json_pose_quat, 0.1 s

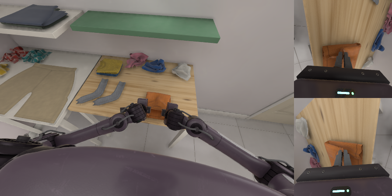R 438 -60 55, 61 5 -79, -79 5 -61, 5. L 440 78 55, 61 -6 -79, 79 4 61, 6. Base. Head 10 56. Camera 124 12 632, 55 10 -83, 17 -99 0
{"right": {"position": [0.438, -0.060, 0.055], "rotation": [0.252, -0.658, 0.679, -0.206], "gripper": 0.005}, "left": {"position": [0.440, 0.078, 0.055], "rotation": [0.254, 0.662, 0.675, 0.204], "gripper": 0.006}, "base": [0.000, 0.000, 0.000], "head": [0.173, 0.978]}

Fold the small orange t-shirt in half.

{"right": {"position": [0.425, -0.060, 0.044], "rotation": [0.259, -0.656, 0.675, -0.216], "gripper": 0.000}, "left": {"position": [0.428, 0.077, 0.045], "rotation": [0.260, 0.660, 0.671, 0.214], "gripper": 0.007}, "head": [0.175, 0.978]}
